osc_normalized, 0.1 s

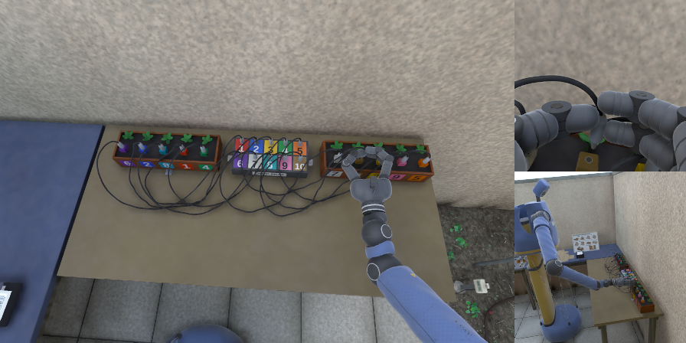R 844 -596 160, 100 -4 -4, -3 -98 18, 0, tips 0 -13 157, 15 7 158, -15 13 161. Base. Camera 423 -278 927, 40 2 -91, 2 -100 -1

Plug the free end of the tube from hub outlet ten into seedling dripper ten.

[0.000, 0.000, 0.000, 0.000, 0.000, 0.000, 1.00, 0.000, -0.019, 0.019, 0.000, 0.013, 0.012, 0.000, 0.012, 0.013, 0.000, 0.000, 0.000]
